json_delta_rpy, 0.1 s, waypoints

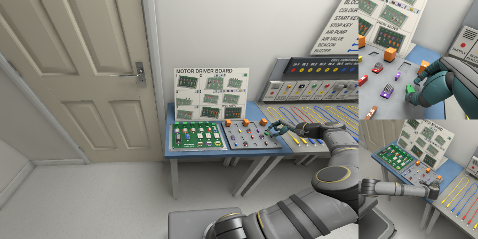R 459 -341 46, 19 45 -87, 98 -13 14, 13, tips 12 21 105, 13 57 106, 6 37 62. Base. Camera 23 152 549, 74 -4 -67, -6 -100 0

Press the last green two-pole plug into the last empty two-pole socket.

{"arm": {"position": {"x": -7.0, "y": -3.5, "z": 0.8}, "rotation": {"roll": 10.8, "pitch": -1.3, "yaw": -20.6}, "grip": 0.15, "thumb": {"thumb_x": 0.2, "thumb_y": 0.7, "thumb_z": 0.0}, "index": {"index_x": -0.1, "index_y": 0.0, "index_z": 0.0}, "middle": {"middle_x": 0.0, "middle_y": 0.0, "middle_z": 0.1}}, "base": {"forward": 0.3, "left": 0.5, "turn_left": 0.0}}
